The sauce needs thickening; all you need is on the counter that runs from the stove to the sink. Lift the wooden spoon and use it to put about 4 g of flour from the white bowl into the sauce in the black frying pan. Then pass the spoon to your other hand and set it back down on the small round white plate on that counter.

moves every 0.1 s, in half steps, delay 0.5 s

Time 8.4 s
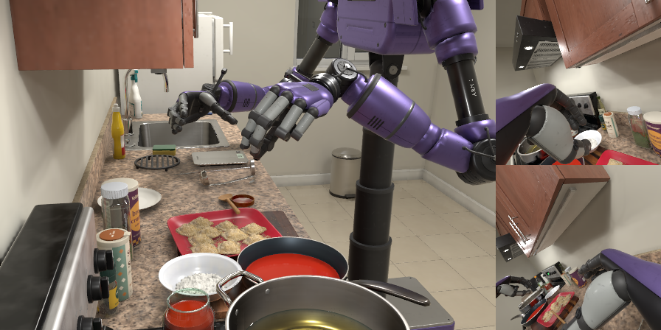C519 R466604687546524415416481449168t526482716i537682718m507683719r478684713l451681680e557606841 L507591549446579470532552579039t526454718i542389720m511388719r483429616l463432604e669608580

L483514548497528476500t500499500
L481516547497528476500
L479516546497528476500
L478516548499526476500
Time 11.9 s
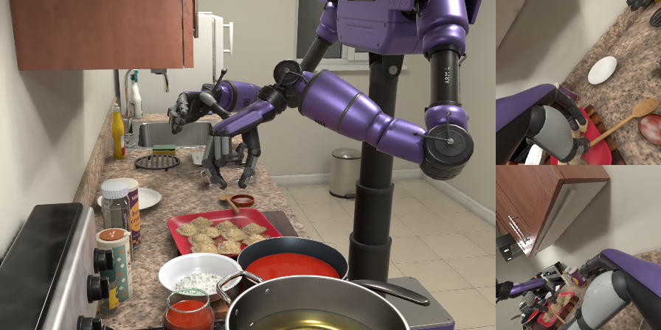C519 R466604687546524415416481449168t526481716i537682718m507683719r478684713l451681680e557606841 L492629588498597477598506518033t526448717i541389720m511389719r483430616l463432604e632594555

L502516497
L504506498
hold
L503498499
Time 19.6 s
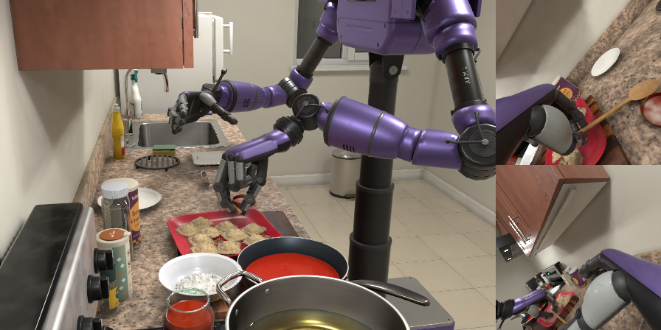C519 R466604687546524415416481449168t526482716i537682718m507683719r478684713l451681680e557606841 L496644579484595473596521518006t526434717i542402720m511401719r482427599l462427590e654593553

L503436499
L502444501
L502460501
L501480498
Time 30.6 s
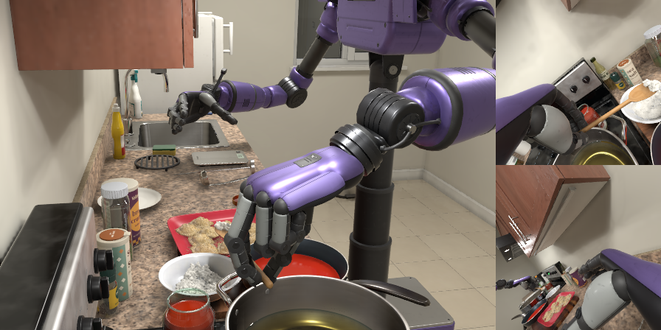C519 R466604687547524415416481449168t526482716i537682718m507683719r478684713l451681680e557606841 L511613439479597486592524531006t526434717i541402719m511401719r483425597l461426589e663540519

L569510507504502493500
L569510505503502495500
L561506506501502496500
L551504510498502496500
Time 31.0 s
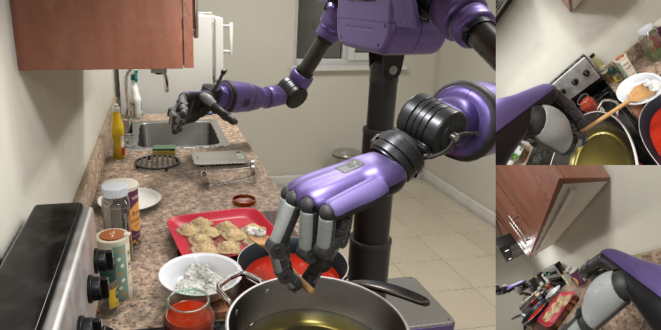C519 R466604687547524415416481449168t526482716i537682718m507683719r478684713l451681680e557606841 L528615438479597486592525530006t526434717i541402719m511401719r483425597l461426589e674554527

L534494513491504496500
L521488516485504497500
L508482520481504500500
L500478522477504502500
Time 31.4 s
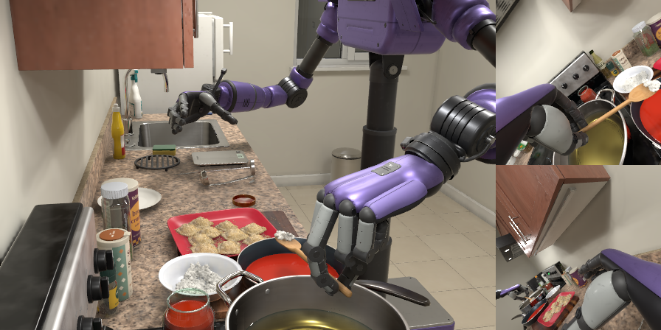C519 R466604687547524415416481449168t526482716i537682718m507683719r478684713l451681680e557606841 L544616438479597485592524530006t526434717i541402719m511401719r483425597l461426589e684559533

L496476524476504501500t503477493
L496476524474506502500
L496474528475508505500
L496474531474510507500
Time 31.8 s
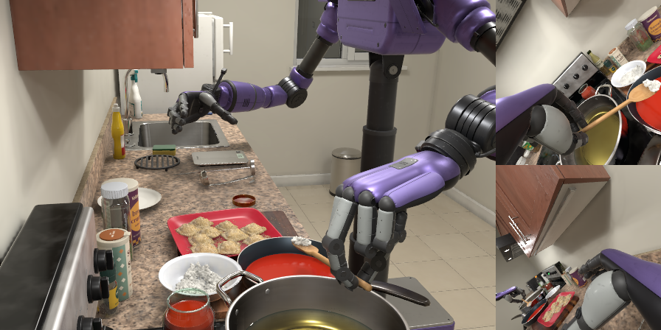C519 R466604687547524415416481449168t526481716i537682718m507683719r478684713l451681680e557606841 L551615439479594475593527526006t526434717i541402719m511401719r483425597l461426589e693562539

L496472536471512507500e509512515
L496472538471514507500e510508514
L495470540471514507500
L496470538470514506500
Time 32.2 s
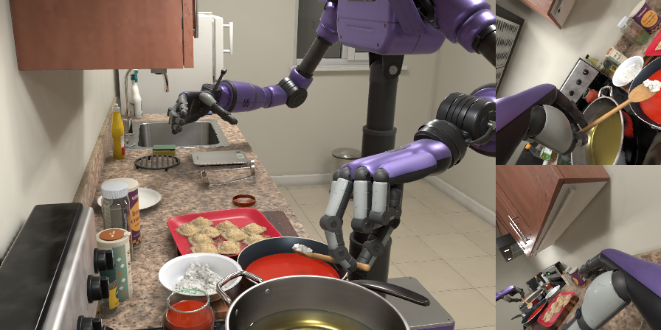C519 R466604687547524415416481449168t526482716i537682718m507683719r478684713l451681680e557606841 L550609443477587457593533518007t526434718i541402719m511401719r483425597l461426589e699567545

L496472538470516506500
L496472538471516507500
L497474534474514507500
L497478527480512506500
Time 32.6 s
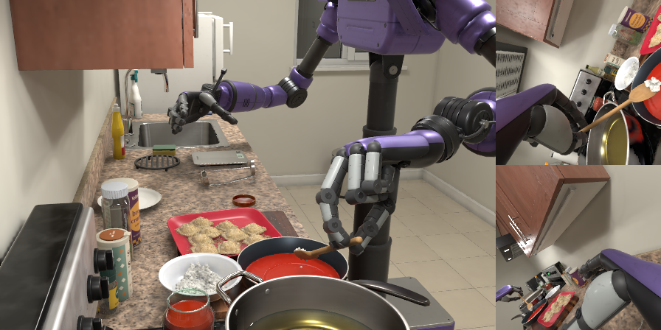C519 R466604687547524415416481449168t526482716i537682718m507683719r478684713l451681680e557606841 L548602449469574440592540502007t526434718i541402719m511401719r483425597l461426589e706571553

L497484519485508505500
L500492512491506503500
L501498506
L502498501500502500500
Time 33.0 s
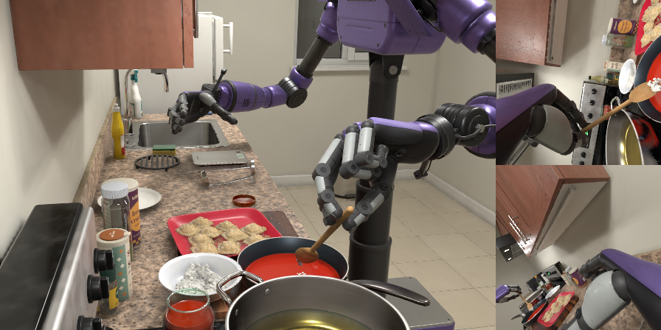C519 R466604687547524415416481449168t526482716i537682718m507683719r478684713l451681680e557606841 L546594457459556428589542482007t526434718i541402719m511401719r483425597l461426589e713571559

hold
L504498501
hold
hold
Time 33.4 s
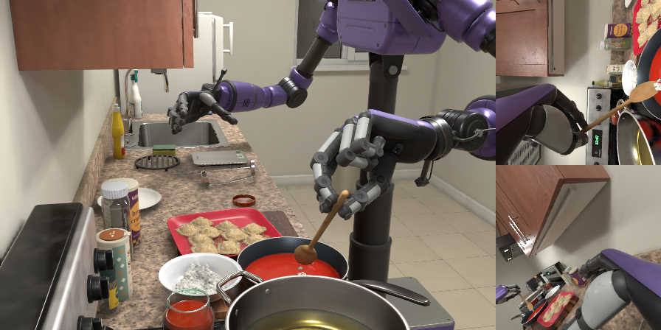C519 R466604687546524415416481449168t526482716i537682718m507683719r478684713l451681680e557606841 L545590460454546424587542473007t526434718i541402719m511401719r483425597l461426589e718568561

L503500499
L503502499
L503502499
hold
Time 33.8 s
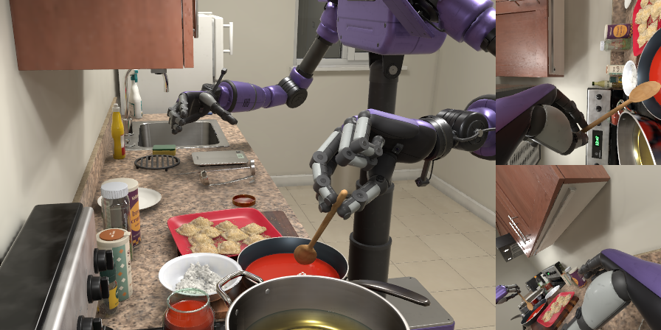C519 R466604687546524415416481449168t526482716i537682718m507683719r478684713l451681680e557606841 L544590460454547425587542473007t526434718i541402719m511401719r483425597l461426589e718567560

hold
hold
Ri501500500m501500500r500489501l500498501 Li498512496
Ri503500500m502500500r500444495l503469511
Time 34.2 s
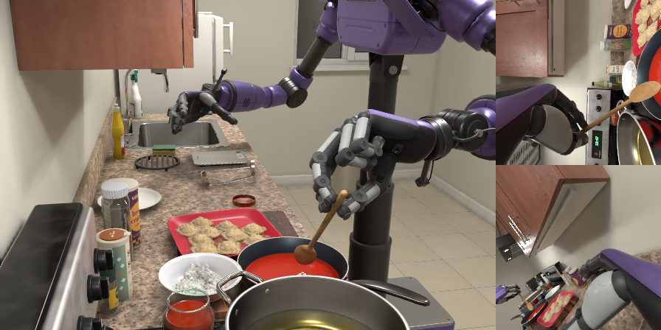C519 R466604687546524415416481449168t526482716i537682718m507683719r478684713l451681680e557606841 L544591460454547425587542473007t526434718i541402719m511401719r483425597l461426589e718566560

Ri504500500m503500500r503395453l509416499
Rm503500500r504410417l512394453
Rr504454422l508430416
Rr502492460l504478437
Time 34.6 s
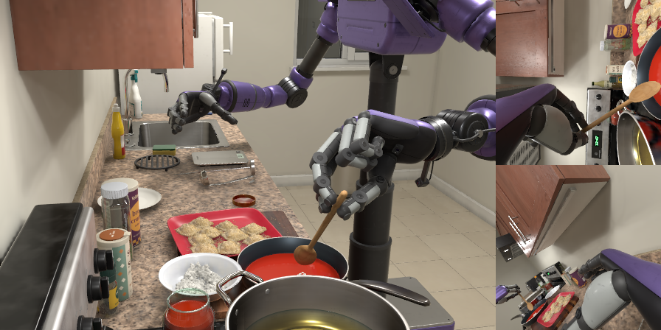C519 R466604687546524415416481449168t526482716i537682718m507683719r478683713l451681680e557606841 L544591460454547425587542473007t526434718i541402719m511401719r483425597l461426589e718567560

Rr501499490l499504473
Rr500500496l500502493
Rt500507502i501489501m500492500r500501492l501501494 L504498498
R502498501502500501500t500512502i501485501m500488500 L503496495504496498500
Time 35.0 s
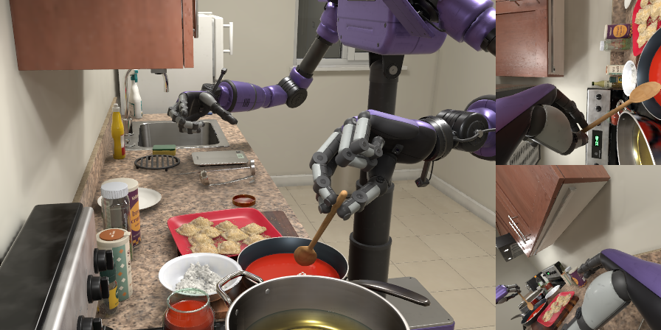C519 R466604687546524415416482449168t526481716i541682718m511683719r482572645l462573654e557606841 L544591460454547425587542473007t526434718i542402720m511401719r483425597l461426589e718567560

R500496500503502502500i500487500m500488500 L504492491508492496500
R498494499506502502500t500511500i500489500m500488500 L502484487513488492500
R497494498509502501500t500509499i500488500m500488500 L501478484517484489500
R494494498512504503500t500509499i500488500m500488500 L503476481520480487500
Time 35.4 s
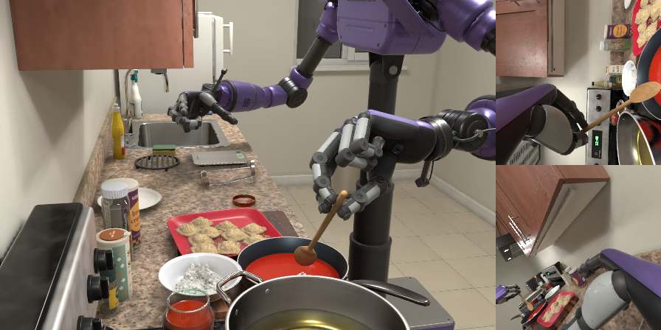C519 R466604687546524415416481449168t526481716i541681719m511683719r483569622l462569607e557606841 L544591460454547425587542473007t526434718i542402720m511401719r483425597l461426589e718567560

R491494499516506505500t500510500i500489500m500488500 L501478484520478487500
R492492497517506507500t500512500i500488500m500488500 L494478494519480489500
R491490496517506507500t500512500i500488500m500488500 L487484513517484492500
R492494495520506506500t500511500i500488500m500488500 L476492537515488495500e418526479
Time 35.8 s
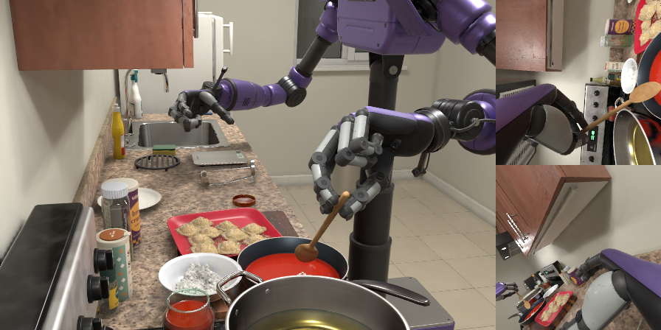C519 R466604686545527415416483449140t527497718i542662720m511666719r483570616l463569604e556605842 L545589458461554425590539482007t526434718i542402720m511401719r483425597l461426589e713574562

R492494495520506506500t500511500i500488500m500488500 L463502560511494498500e424530491
R491490496519506508500t500510500i500488500m500488500 L453508579509500501500e435530498
R491492496519506508500t500510500i500488500m500488500 L449514589508502503500
R492490495519506508500t500510500i500488500m500488500 L450516591509504504500
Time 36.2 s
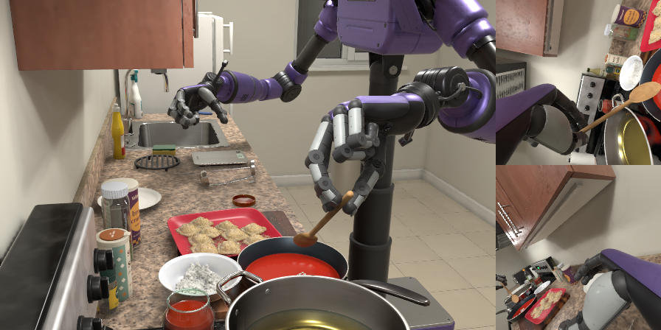C519 R463604686541538417414486451110t527511718i542645719m511650719r483570616l463569604e550601847 L545586455477568431595532501007t526434718i542402720m511401719r483425597l461426589e698583559

R493492493520506506500t500510500i500488500m500488500 L448516593509504504500
R491492492520506506500t500510500i500488500m500488500 L447514592512504503500
R492494490522506507500t500511500i500494500m500488500 L448514590512506503500
R492492490519504508500t500511500i500496500m500495500 L448514590512506503500
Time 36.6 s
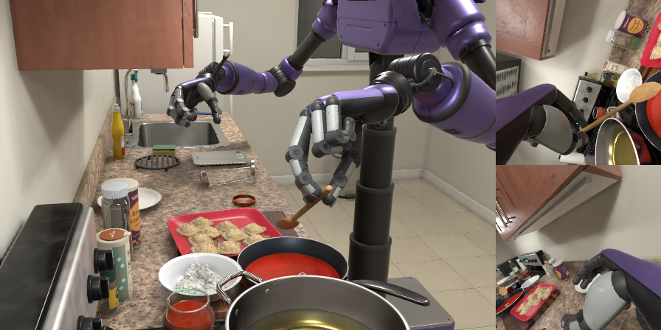C519 R460604685535551422412490453080t527525718i541630720m511634719r483570616l463569604e544595851 L536588469481575436595530507007t526434718i542402720m511401719r483425597l461426589e688588559

R492492490520504506500t500511500m500496500 L450516591512506503500
R492494490520504506500t500501500i500497500 L448514590512506503500
R491494492520506506500t500506498i499495498m500494498r500501497l500500498 L448516590511506505500
R493494493520506506500t499501500i500500499m500499500r499500500l500500501 L448516590511504505500
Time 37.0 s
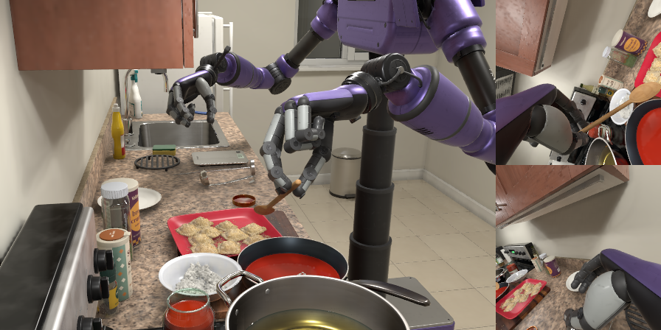C519 R457604684529563428410493457052t527537718i542614720m511618719r483570616l463569604e538591849 L524592489479578441594532508007t526434718i542402720m511401719r483425597l461426589e679595563

R494494491520504506500t500508499i500498499m500498499r500500498l500500499 L450516591514504504500e421532529
R492494490522504507500t501512498i500496500m500496499r500500495l501501496 L450512591514506504500e421528529
R489496491522504507500t500501500i500502501m500502500r500500501l500500501 L448514590512506503500
R490494489520504506500t499497501 L449516589511506505500
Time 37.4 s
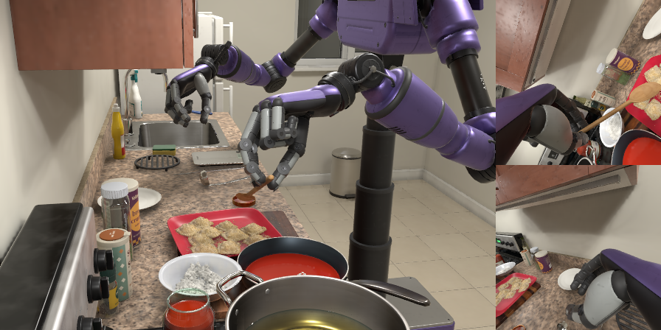C519 R454604682523574437408496461038t527547718i541611720m511612719r483570616l463569604e532589843 L512596509476582448594532509007t526434718i542402720m511401719r483425597l461426589e670601567

R492496490521504504500m500504501l500500503 L451514590511506505500t504476492m499510496
R492494490521506504500l501500501 L450514591512504503500
R492494490520506506500 L448514590512504503500
R492496490520504506500 L448516590511506505500
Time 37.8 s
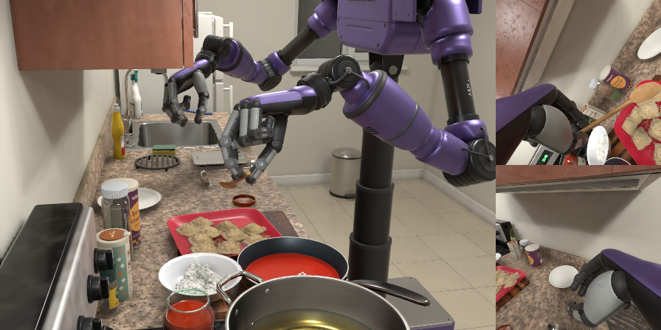C519 R451603681517583448406497465023t527558716i541607718m511607718r483570612l463569601e526585837 L500600529474585455594534510007t526434718i542402720m511401719r483425597l461426589e658607574

R492496490520504506500 L452516591513506506500
R490494489520506506500e464462445 L454518592512504508500
R492496490523506505500 L456520593512504508500
R490496489523504505500 L460522593512506510500
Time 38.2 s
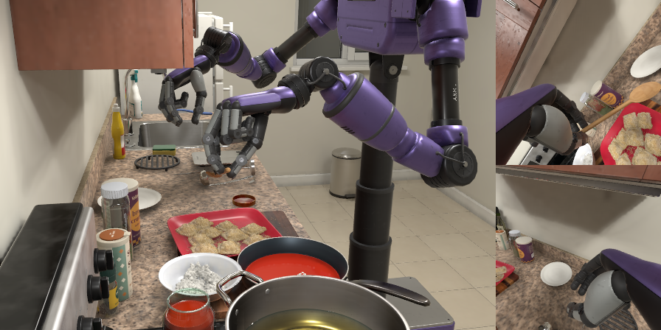C519 R448603680511591460405499470033t526552717i541611719m511612719r483570616l463569604e520581828 L488603548472588462593535511007t526434718i542402720m510401719r483425597l461426589e646613583

R490498489520504506500 L462520595511506512500e475512546
R493496488520506506500 L466524595511504512500e484506525
R493498486518506505500 L466524595511504512500e486502507
R494502480517504504500 L466526595511506512500e486500503
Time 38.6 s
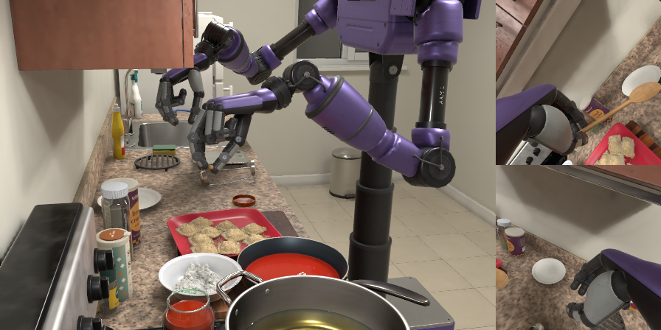C519 R444603679506596473403499474033t526552717i541611719m511612719r483570616l463569604e514575820 L477608568468590469592537512007t526434718i542402720m510401719r483425597l461426589e637617594

R497508476514504504500 L466526595511506512500e483498501
R501508472511502505500 L466526595513506513500e481498504
R504510469509502504500 L466524595513506513500e476498503
R506512468 L466526595513506513500e471498500
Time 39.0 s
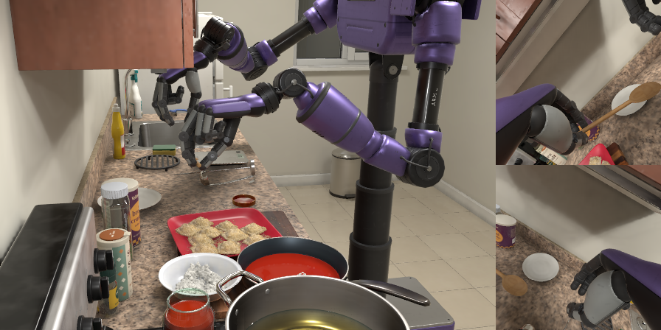C519 R442603678502599487402499479033t526552717i541611719m511612719r483570616l463569604e509569809 L467613589462589476590542513007t526434718i542402720m510401719r483425597l461426589e634620605

R508514467502500504500 L468524589511504512500e467494488
R507512471 L472524580510504511500e467492488
R507510478 L480518563509506508500e468492486
R507504486 L489510543507506507500e469492482
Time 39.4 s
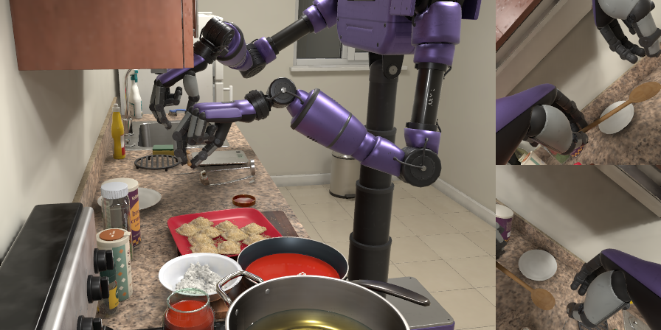C519 R440605673500600497402499481033t526552717i541611719m511612719r483570616l463569604e507564798 L458618610454588484587548514007t526434718i542402720m510401719r483425597l461426589e633620608

R507504490 L495506523e473492480
Le476492482
hold
hold
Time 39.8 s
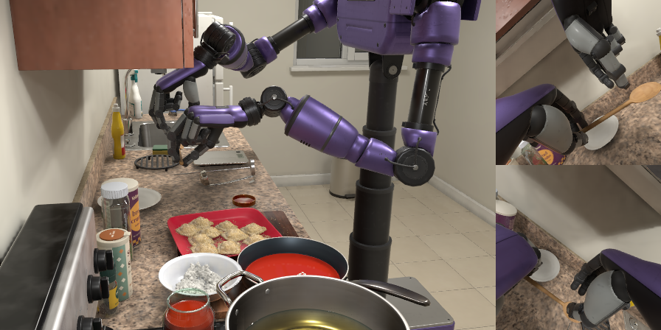C519 R441608667498600500402499482033t526552717i541611719m511612719r483570616l463569604e507563790 L450623628448585490583553517007t526434718i542402720m510401719r483425597l461426589e630620609

hold
L503498499503500499500
hold
R504496501
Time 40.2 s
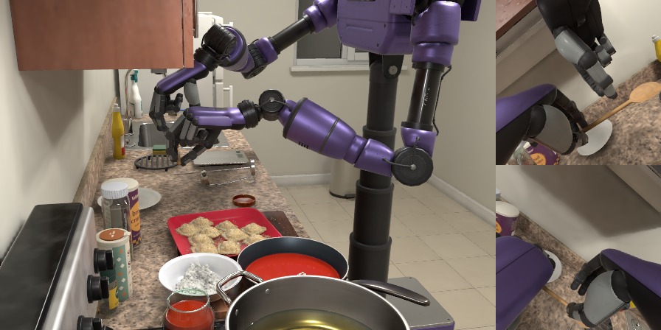C519 R441610665498600500402498482033t526552717i541611719m511612719r483570616l463569604e508564788 L448624633446584492582555516007t526434718i542402720m510401719r483425597l461426589e629620608

hold
R504496501
hold
hold
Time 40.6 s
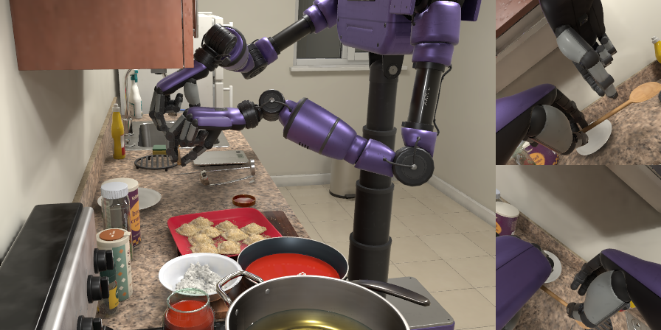C519 R441609665498600499402498482033t526552717i541611719m511612719r483570616l463569604e508564789 L448624633446584493582554517007t526434718i542402720m510401719r483425597l461426589e629620607

R505510496
R505524492
R506542487501502498500
R505550484
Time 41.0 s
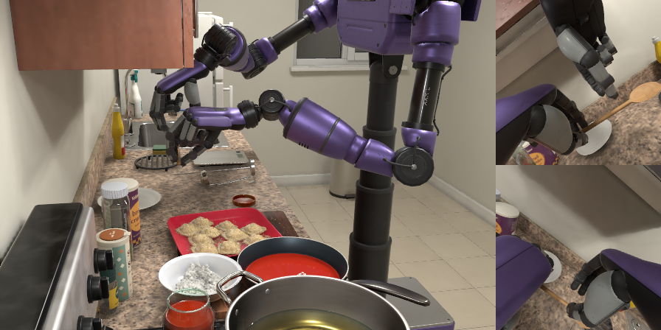C519 R441609665498600499402498482033t526552717i541611719m511612719r483570616l463569604e508564789 L448624633446584493582554517007t526434718i542402720m510401719r483425597l461426589e629620607

R507546490
R507536497
R504522501496500502500 L503498502
R504516501
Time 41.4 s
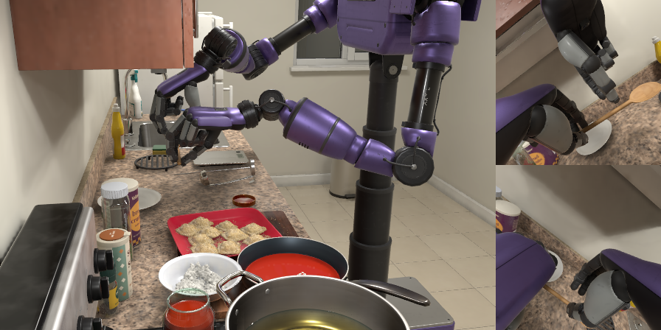C519 R442613664498600500402498482033t526552717i541611719m511612719r483570616l463569604e508565788 L448624633446584493582554517007t526434718i542402720m510401719r483425597l461426589e629620607

Re499496494
hold
hold
hold
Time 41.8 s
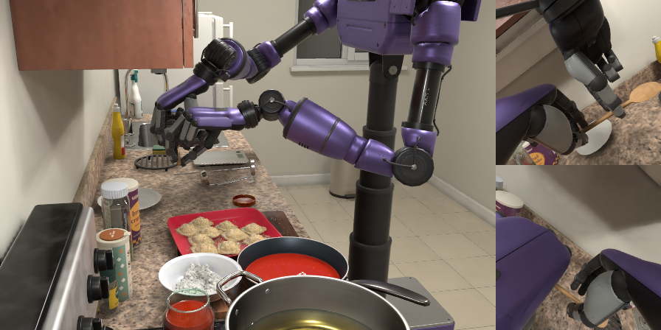C519 R442622662499600500402499483033t526552717i541611719m511612719r483570616l463569604e511568785 L448624633446584493582554517007t526434718i542402720m510401719r483425597l461426589e629620607

R502500501t500504500i500496500m500497500
R502502501i500495500m500496500
Rt500504500i500495500m500496500
Rt500503500i500495500m500496500
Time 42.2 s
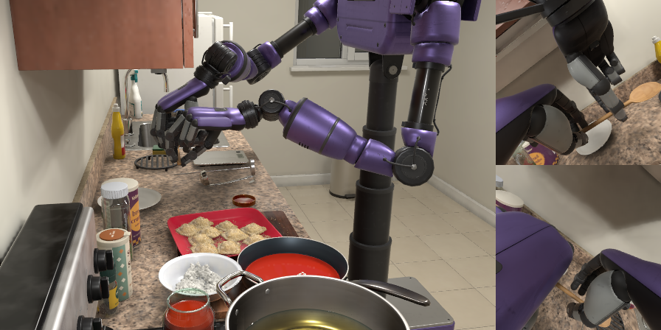C519 R442624662499600499402499483033t526552717i541611719m511612719r483570616l463569604e512569787 L448624633446584493582554517007t526434718i542402720m510401719r483425597l461426589e629620607

Rt500503500i500495500m500496500
Rt500503500i500495500m500496500
Rt500503500i500495500m500496500
Rt500503500i500495500m500496500
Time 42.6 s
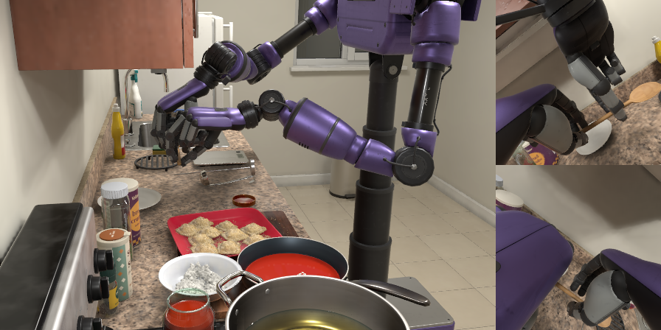C519 R442624662499600499402499483026t526556717i541607719m511608719r483570616l463569604e512569787 L448624633446584493582554517007t526434718i542402720m510401719r483425597l461426589e629620607

Rt500504500i500495500m500496500
Rt500504500i500494500m500496500
Rt500499500i500499499m500496500
Ri500500499m500496500
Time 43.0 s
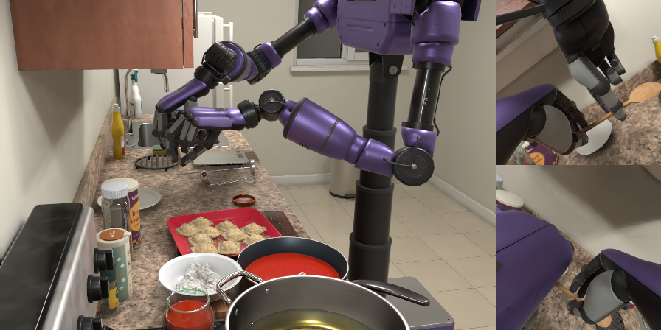C519 R442624662499600499402499483017t526559717i541601720m511603719r483570616l463569604e512569787 L448624633446584493582554517007t526434718i542402720m510401719r483425597l461426589e629620607

Rm500495500
Rm500495500
Rt500509498i499496499m500498498r500500498l500500498 Lt504482494i498508497m500508496
Rt501519495i498492498m500495497r500500495l501500495 Lt501494498i499503499m500503499
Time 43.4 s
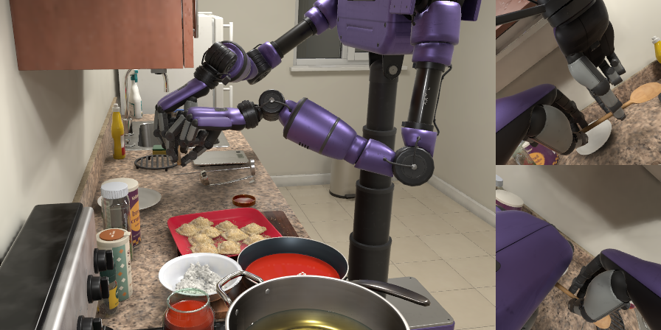C519 R442624662499600499402499483009t527562718i542597720m511598719r483570616l463569604e512569787 L448624633446584493582554517007t526434718i542403719m510401719r483425597l461426589e629620607

Rt502525492i498490496m499492495r500500495 Lt500501500i500499500m500499500
Rm499490495r500500495l501501496 Lt500502500i500498500m500498500
Rt502523493i498489496m499489495r500501495l501501496 Lt500503500i500497500m500496500
Rt502522493r500501495l501501496 Lt500503500i500496500m500496500
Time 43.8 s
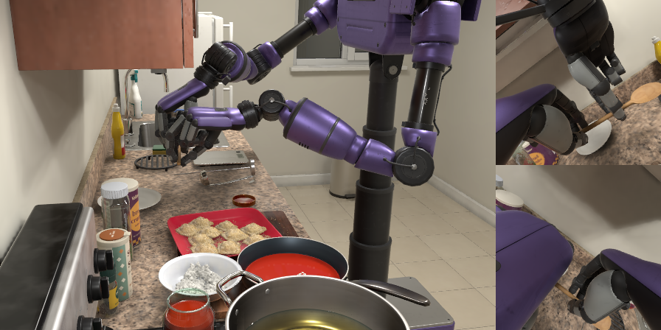C519 R442624662499600499402499483009t527560718i542597719m511594720r483570616l463569604e512569787 L448624633446584493582554517007t525434718i542403719m510401719r483425597l461426589e629620607

Rr500501495l501501496 Lt501511500i500489500m500489500r500503507l501504504
Rr500501495l500501496 Lt501514500i500485500m500487500r500502506l500502505
Lm500491500r500503512l501503509
Rr499501496l500501496 Li500495500m500496500r500501507l501501506
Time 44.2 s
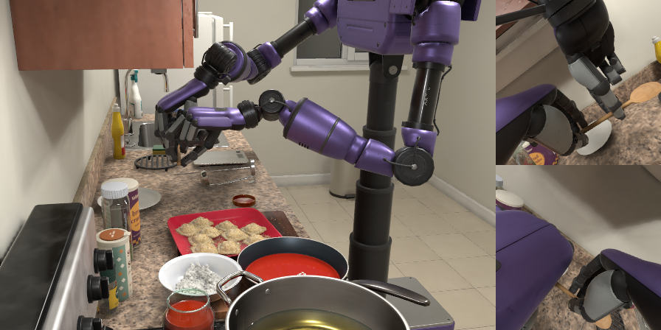C519 R442624662499600499402499483005t526564717i542596719m511595719r483570610l463569599e512569787 L448624633446584494582554517011t525437718i541401720m511399719r483425597l461426589e629620607

Rr499502496 Lt500501500i500499500r499500506
Lr500500504l501500503
Rr500502498l500501499 Ll501500503
Rr500503498 Lr500501503l501500503
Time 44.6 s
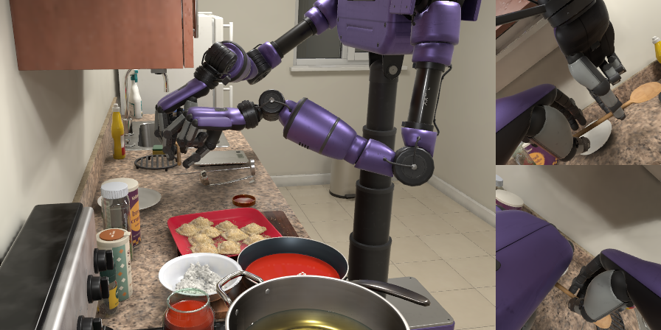C519 R442624662499600499402499483005t526564717i542596719m511595719r483571603l463571593e512569787 L448624633446584494582554517037t526450718i541387720m511386719r483427604l461429594e629620607

Lr500501502l501500503
Lr500501502l501501502
Ll501501502
L508490498
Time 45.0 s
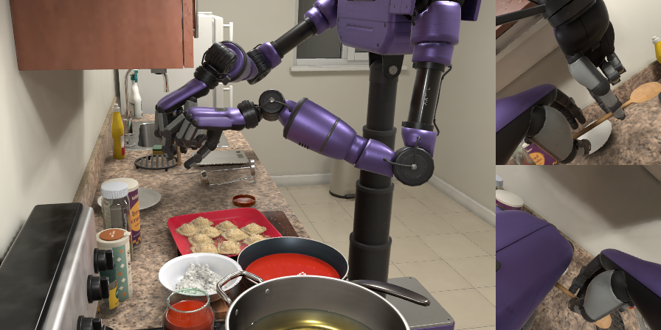C519 R442624662499600499402499483005t526564717i542596719m511595719r483573599l462572590e512569787 L448624633446584494582554517042t526452718i541384720m511384719r483428612l462431600e629620607

L517480492
L527464482
L533454469
L533450445
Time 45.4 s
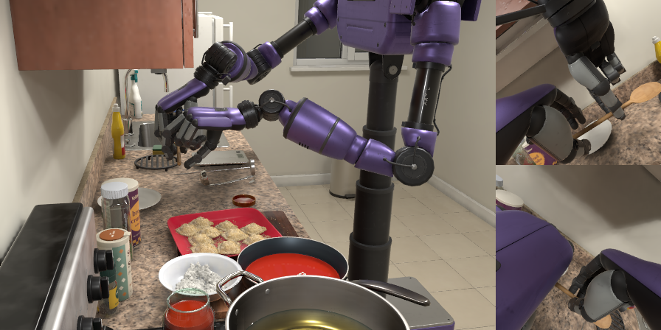C519 R442624662499600499402499483005t526564717i542596719m511595719r483575598l461573589e512569787 L448624633446584494582554517042t526452718i541384720m511384719r483430615l463431604e629620607

L534452427e493476423
L534454412e498470412
R502498497 L537458404e503466411
R498502492499498502500 L540460402e512462412
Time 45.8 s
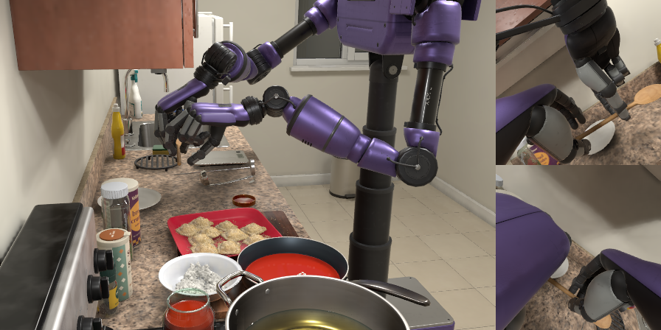C519 R442624662499600499402499483005t526564717i542596719m511595719r483575598l461573589e512569787 L452619630446584493582555517042t526452718i541384720m511384719r483430616l463432604e631619605

R495508482501494503500 L543464402e519460417
R487516465498488506500 L544468400e522458419
R480522451496484507500 L544470400498498499500e523454422
R475530443495480508500 L541470400e525452426
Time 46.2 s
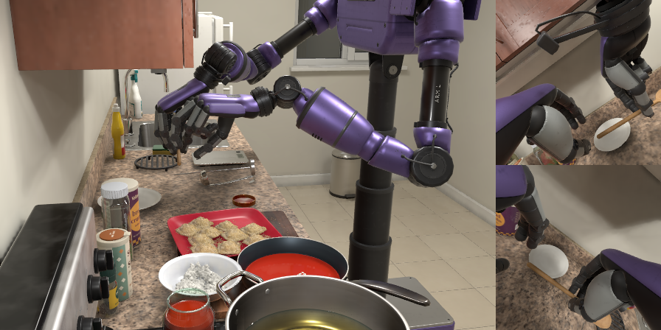C519 R442624662499600499402499483005t526564717i542596719m511595719r483575598l461573589e512569787 L459609614445584494582555517042t526452718i541384720m511384719r483430616l463432604e636615591

R472528436492480512500e495478468 L540470407e522450433
R473528435490480512500e483462472 L534476427e511460450
R471524435488478514500e479452474 L524484449e496476469
R470522437487478513500e480450468 L512494474e482492488
